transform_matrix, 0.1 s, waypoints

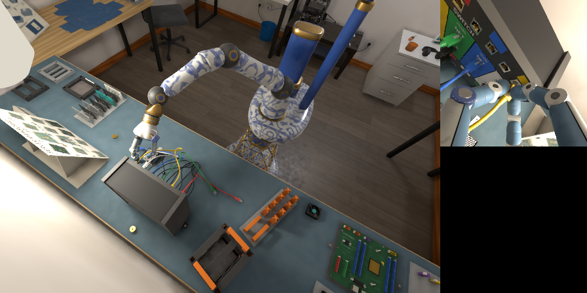R 699 -380 240, 77 2 -64, 27 -92 29, 7, tips 0 -14 146, 3 2 141, -14 8 147. Base. Camera 910 26 953, -49 -18 -85, -44 89 7
matrix: 0.577 0.269 0.771 0.699 0.398 -0.917 0.023 -0.380 0.713 0.294 -0.637 0.240; gripper: 0.007; thumb: 0.000 -0.014 0.146; index: 0.003 0.002 0.141; middle: -0.014 0.008 0.147
base: 0.000 0.000 0.000

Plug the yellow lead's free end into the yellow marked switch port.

matrix: 0.517 0.200 0.832 0.685 0.445 -0.893 -0.062 -0.380 0.731 0.403 -0.551 0.232; gripper: 0.015; thumb: 0.000 -0.019 0.146; index: 0.007 0.005 0.141; middle: -0.016 0.009 0.146
base: 0.000 0.001 0.000
